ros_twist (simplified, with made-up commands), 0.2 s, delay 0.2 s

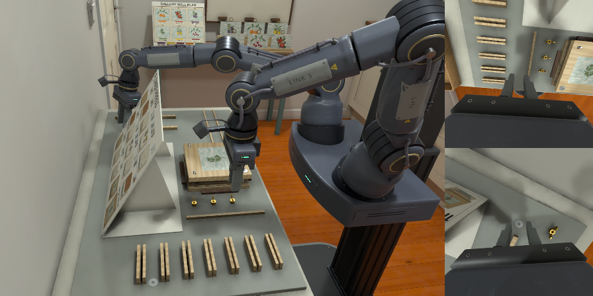R 733 -299 50, 19 11 -97, 50 -87 0, 31. L 446 211 160, 1 0 -100, 0 -100 0, 20. Base. Camera 619 835 656, -18 -83 -53, -98 17 7

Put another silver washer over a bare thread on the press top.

right_twist: {linear: {x: 0.007, y: 0.008, z: -0.050}, angular: {x: 0.00, y: 0.00, z: 0.00}}
right_gripper: {position: 0.031}
left_twist: {linear: {x: 0.000, y: 0.000, z: 0.000}, angular: {x: 0.00, y: 0.00, z: 0.00}}
left_gripper: {position: 0.020}
cmd_vel: {linear: {x: 0.000, y: 0.000}, angular: {z: 0.00}}
